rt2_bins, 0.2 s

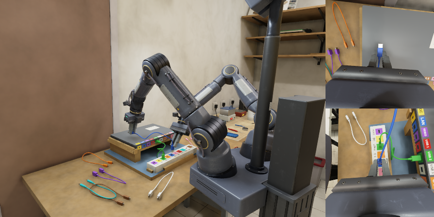R 382 136 113, -14 57 -81, 97 24 0, 12. L 574 299 158, 25 6 -97, 24 -97 0, 14. Base. Camera -485 773 543, 82 -53 -21, -54 -84 2

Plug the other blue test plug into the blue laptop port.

0 129 128 125 128 128 128 255 128 128 128 128 128 128 255 128 128 128
